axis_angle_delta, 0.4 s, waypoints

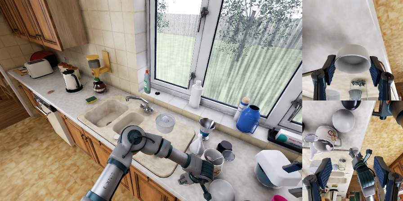R 463 -320 340, 4 43 -90, -100 8 0, 73. L 481 -2 72, 23 26 -94, -75 66 0, 58. Base. Camera 76 27 832, 76 31 -58, 37 -93 0

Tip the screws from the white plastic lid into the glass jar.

right position: -0.9 -2.6 0.0; rotation: -0.76 0.53 0.38 0.8
left position: 0.3 -1.1 -4.9; rotation: 0.44 -0.58 -0.69 3.6; gripper: 4.8
base: 0.0 0.0 0.0
